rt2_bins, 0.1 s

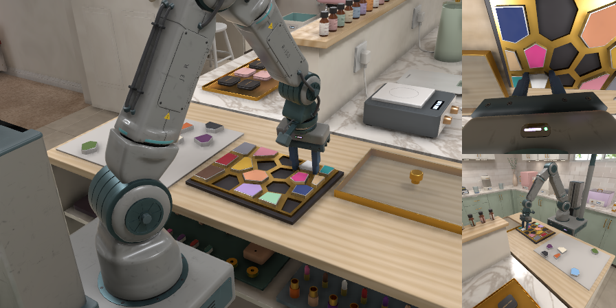R 518 -96 32, 21 2 -98, -11 99 0, 40. Camera -381 -544 609, 71 53 -47, 57 -82 -5

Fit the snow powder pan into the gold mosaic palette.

0 128 128 128 128 128 128 127
